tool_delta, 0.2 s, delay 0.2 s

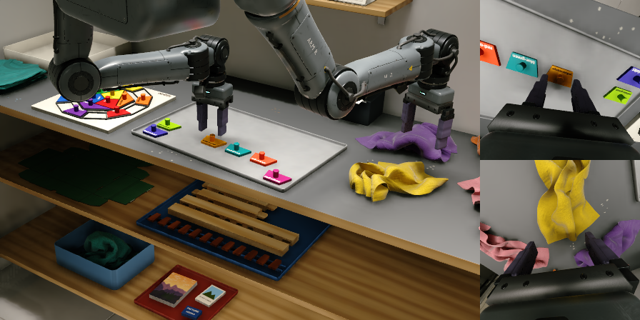R 434 644 1375, 0 100 0, -54 0 84, 94. L -59 718 1558, 0 100 0, -88 0 48, 47. Base. Camera 768, 1 46 89, 100 -2 0

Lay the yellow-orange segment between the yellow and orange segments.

R500500500 L500501514500500500460 B500500500
